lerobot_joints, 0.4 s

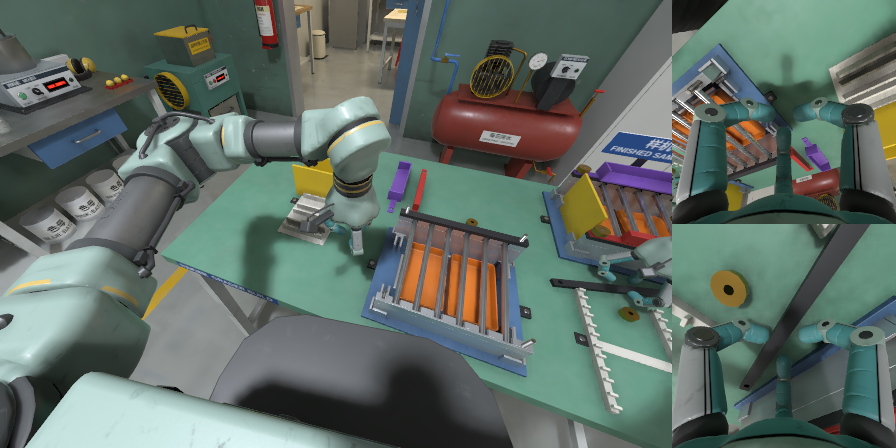R joints 80 65 -88 63 -120 98 144, 494 -579 815, 0 0 -100, 100 7 0, 37, tips 0 -26 132, 23 13 133, -23 13 133. L joints 87 22 -77 118 -138 126 130, 420 44 937, 11 -1 -99, 18 98 1, 23, tips 0 20 133, 17 -10 132, -17 -10 132. Torso joints 302. Base. Camera 103 13 1335, 65 13 -75, 19 -98 0
{"right_j1.pos": 79.6, "right_j2.pos": 65.4, "right_j3.pos": -87.9, "right_j4.pos": 63.1, "right_j5.pos": -120.2, "right_j6.pos": 97.5, "right_j7.pos": 144.1, "right_grip.pos": 26, "right_thumb_x.pos": 0.0, "right_thumb_y.pos": -26.4, "right_thumb_z.pos": 132.3, "right_index_x.pos": 22.8, "right_index_y.pos": 13.2, "right_index_z.pos": 132.9, "right_middle_x.pos": -22.9, "right_middle_y.pos": 13.1, "right_middle_z.pos": 132.7, "left_j1.pos": 87.2, "left_j2.pos": 21.6, "left_j3.pos": -77.3, "left_j4.pos": 117.9, "left_j5.pos": -138.1, "left_j6.pos": 126.3, "left_j7.pos": 129.8, "left_grip.pos": 16, "left_thumb_x.pos": 0.0, "left_thumb_y.pos": 19.6, "left_thumb_z.pos": 132.7, "left_index_x.pos": 16.6, "left_index_y.pos": -9.6, "left_index_z.pos": 132.3, "left_middle_x.pos": -16.9, "left_middle_y.pos": -9.9, "left_middle_z.pos": 132.0, "t1.pos": 302.4, "forward.pos": 0.0, "left.pos": 0.0, "turn_left.pos": 0.0}

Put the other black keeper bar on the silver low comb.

{"right_j1.pos": 77.5, "right_j2.pos": 65.0, "right_j3.pos": -87.3, "right_j4.pos": 62.4, "right_j5.pos": -119.3, "right_j6.pos": 95.2, "right_j7.pos": 144.8, "right_grip.pos": 26, "right_thumb_x.pos": 0.0, "right_thumb_y.pos": -26.4, "right_thumb_z.pos": 132.3, "right_index_x.pos": 23.1, "right_index_y.pos": 13.6, "right_index_z.pos": 132.8, "right_middle_x.pos": -23.3, "right_middle_y.pos": 13.2, "right_middle_z.pos": 132.7, "left_j1.pos": 87.2, "left_j2.pos": 21.6, "left_j3.pos": -77.3, "left_j4.pos": 118.0, "left_j5.pos": -138.1, "left_j6.pos": 126.3, "left_j7.pos": 129.8, "left_grip.pos": 16, "left_thumb_x.pos": 0.0, "left_thumb_y.pos": 19.6, "left_thumb_z.pos": 132.1, "left_index_x.pos": 16.9, "left_index_y.pos": -9.4, "left_index_z.pos": 132.2, "left_middle_x.pos": -17.2, "left_middle_y.pos": -10.0, "left_middle_z.pos": 132.2, "t1.pos": 302.4, "forward.pos": 0.0, "left.pos": 0.0, "turn_left.pos": 0.0}
